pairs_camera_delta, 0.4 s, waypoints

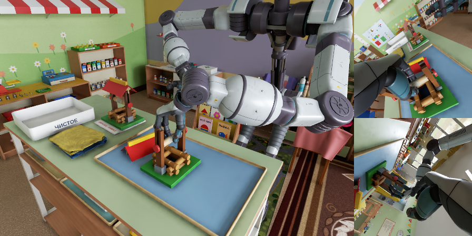R -10 -136 984, -64 34 -69, 77 28 -57, 39, tips 21 28 153, 30 88 154, 5 88 154. L -23 69 802, 0 90 44, 78 27 -56, 18, tips 22 -38 153, 30 -76 154, 6 -76 155. Camera 563, 1 -90 -44

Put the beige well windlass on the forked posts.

R: position x=+0 y=+0 z=+0 thumb thumb_x=+0 thumb_y=+0 thumb_z=+0 middle middle_x=+0 middle_y=+0 middle_z=+0 | L: position x=+0 y=+14 z=+7 rotation rx=-0.1 ry=-0.1 rz=+0.1 grip=+1 thumb thumb_x=+0 thumb_y=+1 thumb_z=+0 index index_x=+0 index_y=-1 index_z=+0 middle middle_x=+0 middle_y=-1 middle_z=+0
